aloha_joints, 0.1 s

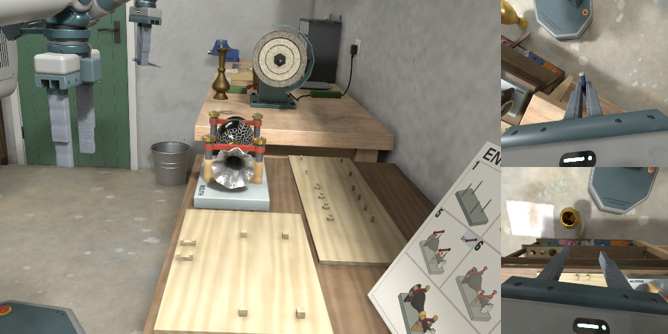R joints 90 53 -81 130 -85 97 -105, 458 -244 986, 1 0 -100, -4 100 0, 70. L joints 109 103 -85 131 108 -111 -99, 281 519 1045, -5 -7 -100, -75 66 0, 9. Torso joints 682. Base. Camera 852 -945 1237, -13 94 -33, 99 16 5
[1.896, 1.795, -1.481, 2.285, 1.879, -1.935, -1.733, 0.07, 1.569, 0.928, -1.420, 2.268, -1.478, 1.685, -1.837, 0.55, 0.682, 0.000, 0.000, 0.000]

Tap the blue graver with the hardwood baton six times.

[1.892, 1.785, -1.486, 2.277, 1.876, -1.932, -1.732, 0.00, 1.566, 0.924, -1.422, 2.256, -1.481, 1.684, -1.845, 0.55, 0.682, -0.029, 0.000, 0.000]
